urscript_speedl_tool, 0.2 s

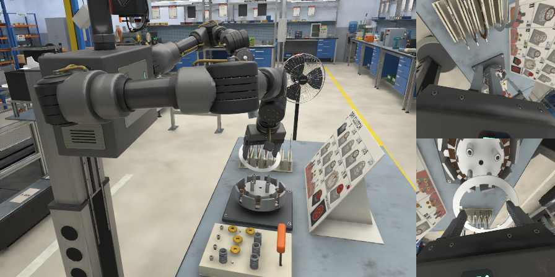R 160 406 909, -7 89 45, -99 -1 -14, 89. L 164 333 1113, 17 92 -35, 67 -37 -64, 14. Base. Camera 575, -1 36 93, 100 2 0

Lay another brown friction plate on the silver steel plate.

speedl(in_tool([0.127, 0.022, 0.025, 0.04, 0.89, 0.02]), a=5) # right
rq_move(43) # right
speedl(in_tool([0.127, -0.104, 0.025, 0.65, 0.41, -1.04]), a=5) # left
rq_move(222) # left
set_base([0.000, 0.000, 0.00])
